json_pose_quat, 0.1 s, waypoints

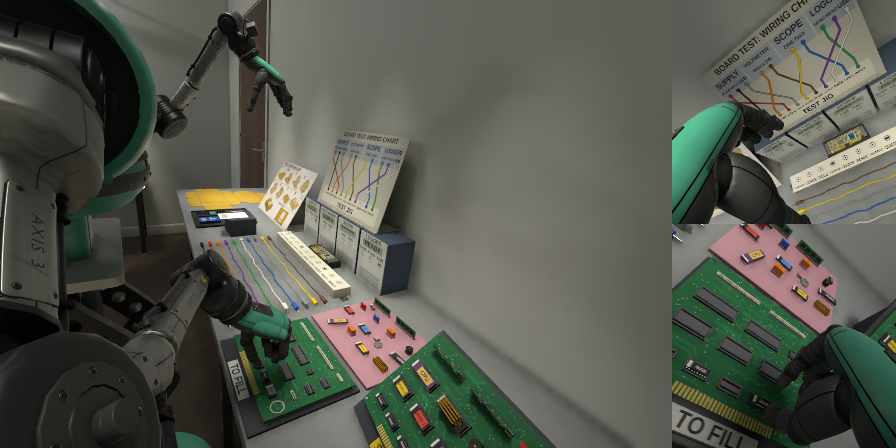R 263 -180 53, -1 -2 -100, 99 -14 -1, 8, tips 15 31 124, 15 64 126, 6 43 70, -9 40 64, -22 39 59. L 451 265 498, -1 0 -100, -100 0 1, 96, tips 15 12 123, 21 -106 124, 4 -106 125, -13 -107 122, -28 -104 102. Base. Camera 79 -610 478, 56 77 -31, 82 -57 9
{"right": {"position": [0.263, -0.180, 0.053], "rotation": [0.005, 0.754, 0.657, -0.010], "gripper": 0.008, "thumb": [0.015, 0.031, 0.124], "index": [0.015, 0.064, 0.126], "middle": [0.006, 0.043, 0.070], "ring": [-0.009, 0.040, 0.064], "little": [-0.022, 0.039, 0.059]}, "left": {"position": [0.451, 0.265, 0.498], "rotation": [0.002, 0.707, -0.707, -0.001], "gripper": 0.096, "thumb": [0.015, 0.012, 0.123], "index": [0.021, -0.106, 0.124], "middle": [0.004, -0.106, 0.125], "ring": [-0.013, -0.107, 0.122], "little": [-0.028, -0.104, 0.102]}, "base": [0.000, 0.000, 0.000]}

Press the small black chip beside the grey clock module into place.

{"right": {"position": [0.264, -0.180, 0.052], "rotation": [0.005, 0.754, 0.657, -0.009], "index": [0.015, 0.061, 0.126], "middle": [0.006, 0.043, 0.074], "ring": [-0.010, 0.040, 0.066], "little": [-0.021, 0.039, 0.059]}, "left": {"position": [0.450, 0.264, 0.498], "rotation": [0.000, 0.707, -0.707, 0.000]}, "base": [0.000, 0.000, -0.001]}
